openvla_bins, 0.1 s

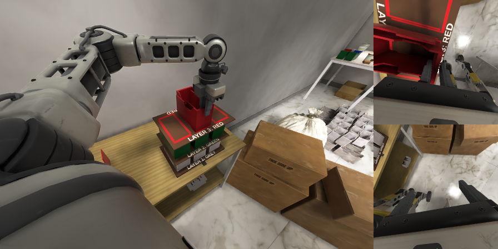R 425 256 64, 11 42 90, 96 20 -21, 110. L 70 -54 481, -1 72 69, 54 58 -61, 19. Base. Head 38 43. Camera 636, 0 -73 -68

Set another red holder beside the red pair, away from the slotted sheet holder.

128 128 128 128 128 128 255 128 123 124 128 128 128 44 128 128 128 128 128
